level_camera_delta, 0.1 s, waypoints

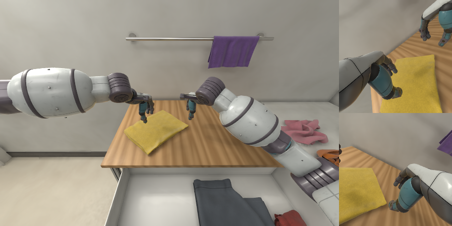R 116 403 562, -10 99 14, 6 -13 99, 54, tips 21 21 153, 30 95 155, 6 95 154. L -118 398 525, 7 100 5, -23 6 -97, 53, tips 21 -21 153, 30 -95 155, 6 -95 154. Base. Head 0 36. Camera 680, 0 59 81, 100 0 0

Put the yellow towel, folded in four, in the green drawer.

R489501504496527505502t500499500i500501500m500501500 L516502565495529497503t500502500i500498500m500499500 B500500500 E500499
